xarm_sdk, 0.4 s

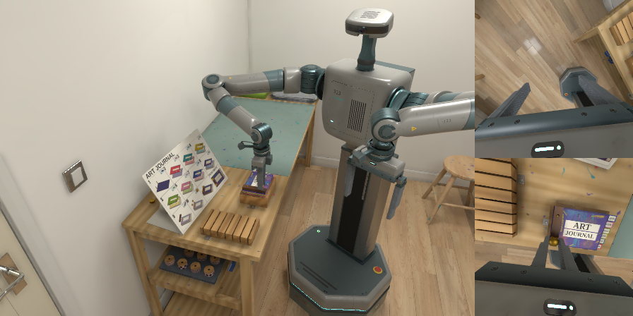R 426 -190 110, 0 0 -100, -87 -50 0, 24. L 473 312 349, 0 0 -100, 0 -100 0, 128. Base. Camera 1237 648 1013, -53 -65 -55, -76 65 -4
right.set_servo_cartesian([426.1, -190.0, 110.4, 179.8, -0.1, -60.2])
right.set_gripper_position(161)
left.set_servo_cartesian([472.7, 311.6, 349.1, 179.9, 0.1, 0.0])
left.set_gripper_position(850)
base.move(0.0, 0.0, 0.0)

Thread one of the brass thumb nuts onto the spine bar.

right.set_servo_cartesian([426.0, -190.0, 104.2, 179.9, 0.0, -60.2])
right.set_gripper_position(100)
left.set_servo_cartesian([472.7, 311.4, 349.2, 179.9, 0.1, 0.0])
base.move(-0.1, 0.0, 0.0)
